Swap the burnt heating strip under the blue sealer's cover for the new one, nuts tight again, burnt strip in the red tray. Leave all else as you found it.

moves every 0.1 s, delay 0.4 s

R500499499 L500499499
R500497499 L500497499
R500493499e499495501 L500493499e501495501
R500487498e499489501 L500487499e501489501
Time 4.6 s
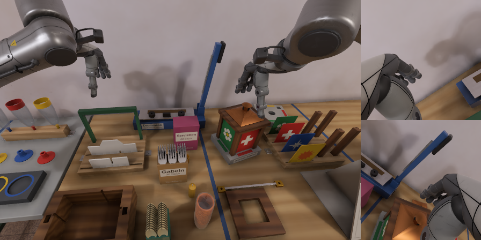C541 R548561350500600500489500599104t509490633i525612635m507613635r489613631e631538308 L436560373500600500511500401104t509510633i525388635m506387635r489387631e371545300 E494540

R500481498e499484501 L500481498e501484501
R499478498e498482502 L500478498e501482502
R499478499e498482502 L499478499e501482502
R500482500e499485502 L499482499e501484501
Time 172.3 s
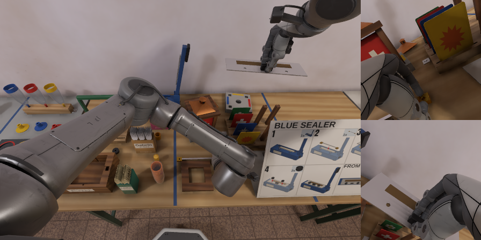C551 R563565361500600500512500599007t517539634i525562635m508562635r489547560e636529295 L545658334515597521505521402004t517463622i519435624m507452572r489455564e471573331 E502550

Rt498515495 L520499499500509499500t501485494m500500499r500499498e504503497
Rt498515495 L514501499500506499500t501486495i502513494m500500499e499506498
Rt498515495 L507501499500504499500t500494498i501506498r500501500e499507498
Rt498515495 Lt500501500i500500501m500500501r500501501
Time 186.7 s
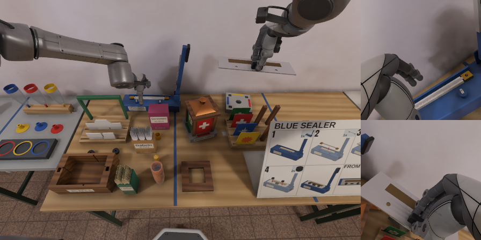C551 R554566367500600501511499599007t517539634i526562635m507562635r489547560e627531307 L454629400505599509498509400084t510499634i525397636m506400635r489457571e392528325 E502550

R448490517t505515495 L480480450499501500500t502490500i500510500m500505500
R447488515t505515495 L477481451499501500500t500497500i500505500m500505500e472484464
R447487514t505516495 L474480453499502500500t500498500i500505500m500504500
R448487514t505516495 L473479455t500501500i500501500m500501500
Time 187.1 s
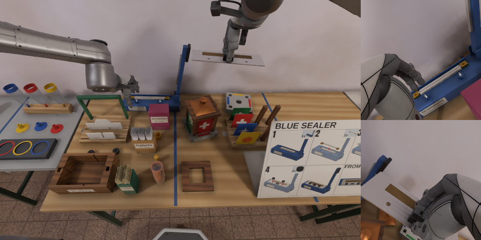C551 R532565377501600502511498599007t517539634i526562635m507562635r489547560e608530322 L447618381506599510496510401059t512487634i525410636m506413636r489457571e379520312 E502550

R448487514502499500500t505515495 L474480458t500494499i500504499m500502499
R448487513t505515495e446495511 L476481462499501501500t500499500i500502500m500501500
R449489514t505515495 L480483468t500499500i500501500
R449493515t505515495 L484487474t500492499i500505499m500504499r500500499
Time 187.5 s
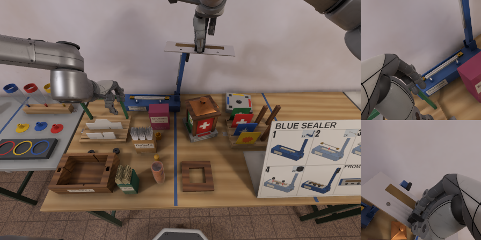C551 R510561384501600503510497599007t517539634i526562635m507562635r489547560e586525331 L437610361506599510494510401045t513481634i525419636m506420636r489457571e366514293 E502550

R450502515t505515495 L490491482t500499500i500501500m501500500r500500501
R453515515501499501500t505515495 L496496491i500499500r500500501
R462528514t505516495 L500498498
R473540512501499500500t505516495 Lm500499500
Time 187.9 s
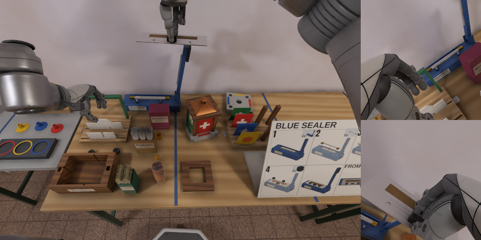C551 R488556391502600503509497600007t517539634i526562635m507562635r489547560e563522335 L427602347506599510493510401041t514478634i525421635m506421635r489457571e357512274 E502550

R483549509502499500500t505516495
R490552506502498501500t506515494e488535503
R495554504501498501500t506515494
R497555504t506515494m499490495
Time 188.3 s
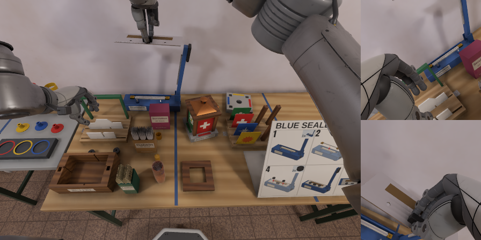C551 R469565397502600503509497600007t517539634i526562635m507562635r489547560e545527334 L425601344506599509493509401040t514477634i525421635m507421635r489457572e357512271 E502550

R496555505t506515495
R496554505500499500500t506515495
R495554504500498500500t506515495
R496553504t506515495
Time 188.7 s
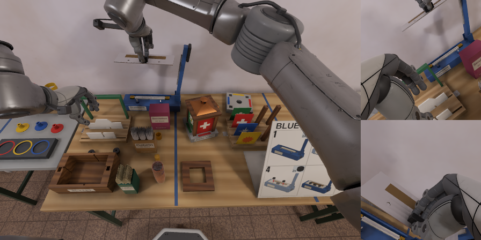C551 R464587400502600504506496600007t517539634i526562635m507562635r489547560e541540335 L425601343505599509493509401040t514477634i525421635m507421635r489457572e356512270 E502550

R497550504501499500500t506516495
R497545503t506516495
R498538502501499500500t506516495
R499530502t506516495
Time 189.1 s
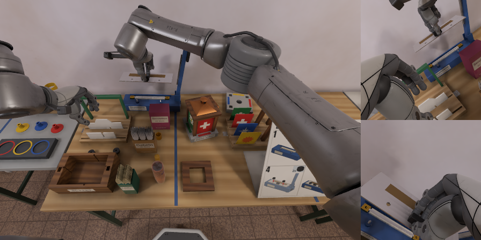C551 R461611403502600503504497600007t517539634i526562635m507562635r489547560e536553333 L425601343506599509493509401040t514477634i525421635m507421635r489457572e356512270 E502550

R500522501t506516495
R500515500t506516495
R501509499t506516495
Rt506516494
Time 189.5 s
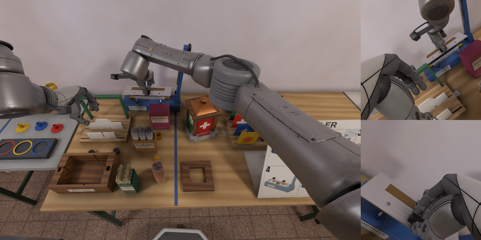C551 R460630405503600503503497600007t517539634i526562635m507562635r489547560e530561330 L425601343506599509493509401040t514477634i525421635m507421635r489457572e356512270 E502550

Rt506516494
R501498498t506516494
Rt506515495
Rt506515495
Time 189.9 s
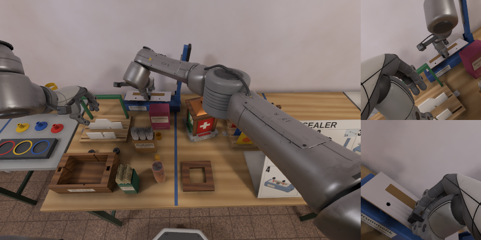C551 R459637405503600504503496600007t517539634i526562635m507562635r489547560e528564329 L425601343506599509493509401040t514477634i525421635m507421635r489457572e356512270 E502550

Rt506515495
Rt506516495
Rt506516495
Rt507516494
Rt507516494i498492497
Rt507516494
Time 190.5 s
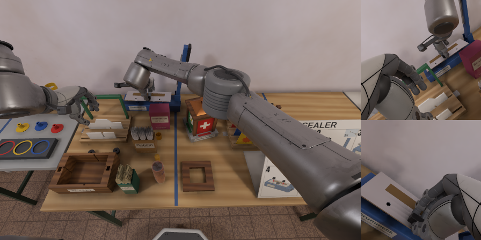C551 R459637405502600504503496600007t517539634i526562635m507562635r489547560e528564329 L425601343506599509493509401040t514477634i525421635m507421635r489457572e356512270 E502550

Rt507515494
R503498499501499501500t507515495
R505499499501498501500t507515495 L502499499
R505501499t507516495
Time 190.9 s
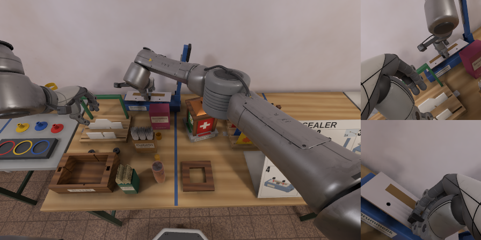C551 R459637405502600504503496600007t517539634i526563635m507562635r489547560e528564329 L425601343506599509493509401040t514477634i525421635m507421635r489457572e356512270 E502550

R502502498t507516495
R501504498t507516495
R501505498t507516495
R501505498t507516494
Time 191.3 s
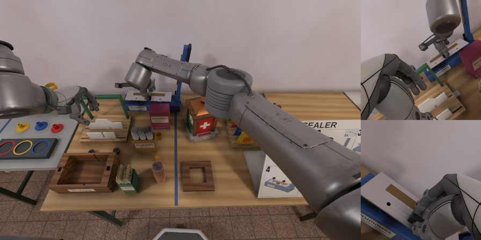C551 R460637405502600505502495600007t517539634i526562635m507562635r489547560e530565329 L425601344506599509493509401040t514477634i525421635m507421635r489457572e356512271 E502550

R501504498t507516494
Rt507516494
R502499499t507515495
Rt507516495
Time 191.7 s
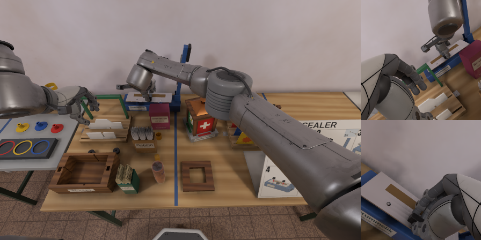C551 R460640405502600504501496600007t517539634i526562635m507562635r489547560e529566329 L425601343506599509493509401040t514477634i525421635m507421635r489457572e357512271 E502550

Rt507516495
Rt505512496i499494498m499493496
Rt502504499i499498500m500497499
Rt500499500i500501500m500501500
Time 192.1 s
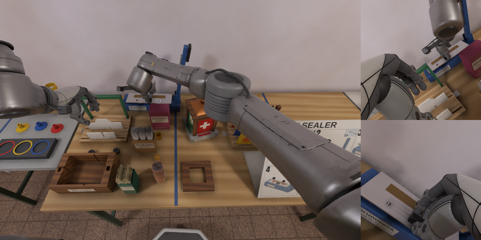C551 R460641406502600505501495600007t517539634i526562635m507562635r489547560e529566329 L425601344506599509493509401040t514477634i525421635m507421635r489457572e356512271 E502550

hold
Ri500501500m500501500
Rt500499500i500501500
Rt500497500i500503500m500503500
Rt499493500i500506500m500507500r500499503
Ri500506500m500507500r500497506
R501499498r500497507
Rr500498507
Rt500499500
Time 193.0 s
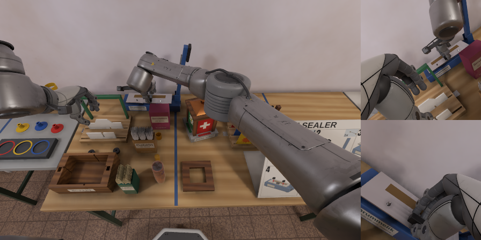C551 R460640406502600505501495600017t516534634i526567635m507567635r489547561e529566329 L425601344506599509493509401040t514477634i525421635m507421635r489457572e356512271 E502550

Rr500500503
hold
hold
R505487498500499500500t499496500i500504500m500503500
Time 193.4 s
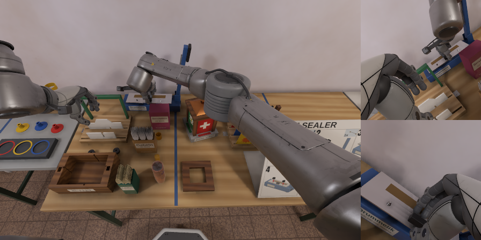C551 R460641405502600505501495600025t515530634i526571635m507572636r489543570e529566329 L425601344506599509493509401040t514477634i525421635m507421635r489457572e356512271 E502550

R510476498t499493500i500507500m500507500
R523472495499497501500t498491500i500510500m500510500
R534474491499496501500t498490500i500511500m500511500
R540473486499497500500t498489500i500511500m500511500
R540471480498497500500t498490500i500509500m500509500
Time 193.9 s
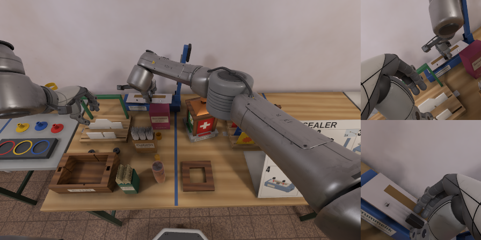C551 R462636405502600505501495600032t515526634i526575635m507575636r489543571e533564331 L426601344506599509493509401040t514477634i525421635m507421635r489457572e357512271 E502550

R538470477498497500500t499494500
R537470476498498500500
R537470476498498500500
R538470476498498500500
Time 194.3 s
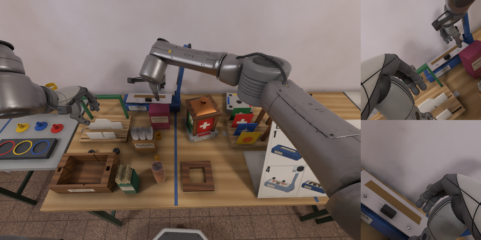C551 R477625400501600504496496600059t512513634i526589635m507589636r489543571e556557336 L425601343506599509493509401040t514477634i525421635m507421635r489457572e356512271 E502550

R538470476498498500500
R538470476498498500500
R537470476499497499500
R537469476499497499500
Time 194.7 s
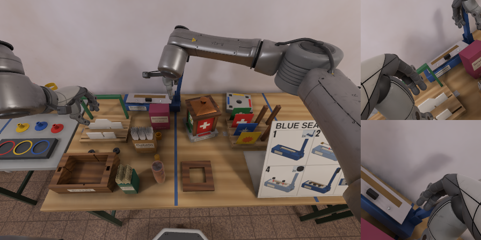C551 R494611389500600503492497600064t512511634i526591635m507591636r489543571e577549335 L425601344506599509493509401040t514477634i525421635m507421635r489457572e356512271 E502550

R537469476498498500500
R537470476498498500500
R537471476498498500500
R536472477498498500500
